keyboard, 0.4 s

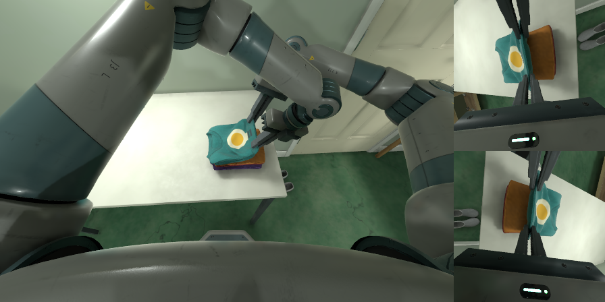R 96 489 455, -40 88 -25, -90 -43 -5, 7. L 103 489 338, -43 89 14, 90 43 5, 7. Base. Head 0 57. Camera 635, 0 84 54, 100 0 0

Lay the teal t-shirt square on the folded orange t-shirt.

R> d16 f23 j4 x3 L> d16 f23 w1 j4 x2
